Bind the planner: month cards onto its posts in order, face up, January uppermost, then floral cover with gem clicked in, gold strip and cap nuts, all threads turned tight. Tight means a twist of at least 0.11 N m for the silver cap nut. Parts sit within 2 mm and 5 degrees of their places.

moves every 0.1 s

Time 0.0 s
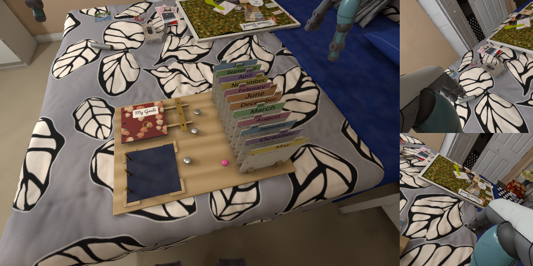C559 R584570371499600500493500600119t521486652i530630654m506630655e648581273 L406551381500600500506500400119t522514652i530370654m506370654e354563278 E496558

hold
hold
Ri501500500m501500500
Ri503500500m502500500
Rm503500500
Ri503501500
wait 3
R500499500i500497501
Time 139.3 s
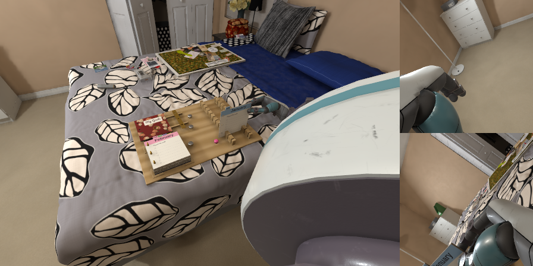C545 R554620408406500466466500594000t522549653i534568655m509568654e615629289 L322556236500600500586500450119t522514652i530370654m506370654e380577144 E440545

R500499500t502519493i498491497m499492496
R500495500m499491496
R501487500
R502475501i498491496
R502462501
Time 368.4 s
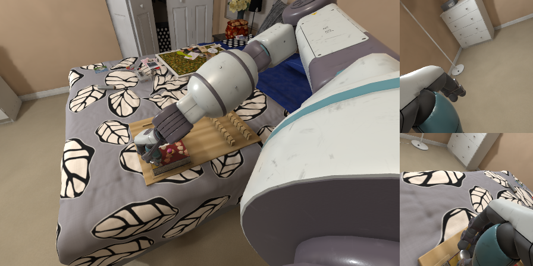C545 R456634350501600500420501560012t521541653i534574655m509573654e571531383 L321558236500600500586500450119t522514652i530370654m506370654e380579144 E440545

hold
Rt502523492i498488496m499491496
hold
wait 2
R499500500500508500500
R499500500500516500500
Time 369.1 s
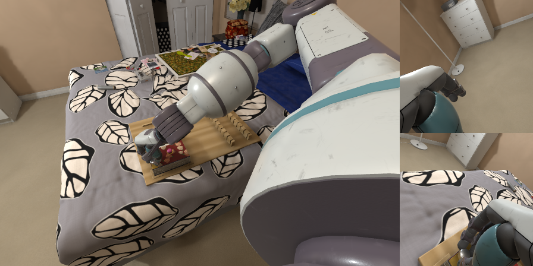C545 R456634350501600499422501563009t521542653i534574655m508571653e569531383 L321558236500600500586500450119t522514652i530370654m506370654e380579144 E440545

R499500500500520500500
R499499500501520500500
R499500501501513499500t506522493
R499500501
hold
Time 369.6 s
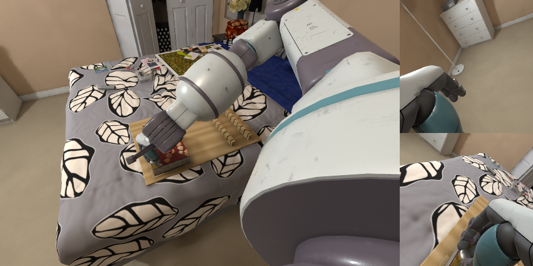C545 R456634350501600500440501580009t518542652i534573654m508572654e559529385 L321558236500600500586500450119t522514652i530370654m506370654e380579144 E440545

R500500501500501500500
Rt509523493
hold
R500500501500502500500
R500500501500509500500
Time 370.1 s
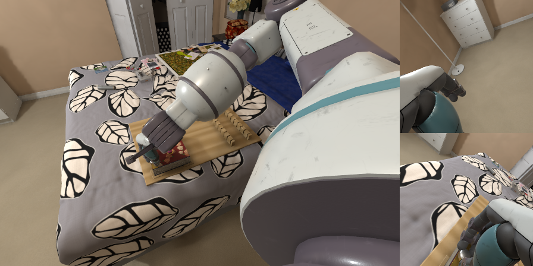C545 R456634350501600499441501581009t518542653i534573654m508572654e559529385 L321558236500600500586500450119t522514652i530370654m506370654e380579144 E440545

R500500501500515500500
R499500501501512500500t509523492i497487495m500492497
hold
hold
hold
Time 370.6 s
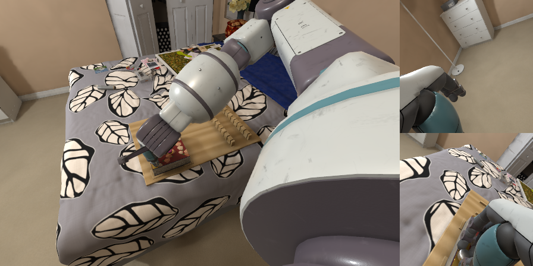C545 R456634350501600500453500588009t519542653i534574655m508569653e553528386 L321558236500600500586500450119t522514652i530370654m506370654e380579144 E440545

R499500500500509500500
R499500500500515500500t510523492m500495498e480501502
R498500500500512499500
R498500500500506499500
hold
